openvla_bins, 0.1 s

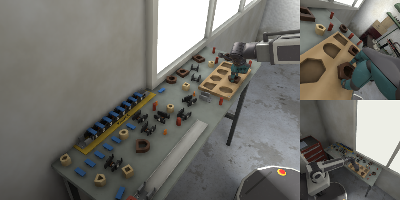R 460 -125 1335, -1 79 62, 60 -49 63, 28, tips 14 11 123, 15 77 123, 7 32 70, -8 29 64, -17 31 56. Base. Camera 761, 0 -79 -62

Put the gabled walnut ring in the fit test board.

128 128 128 128 128 128 75 128 125 128 128 132 128 128 128 128 128 128 128 128 128 128 128 128 128
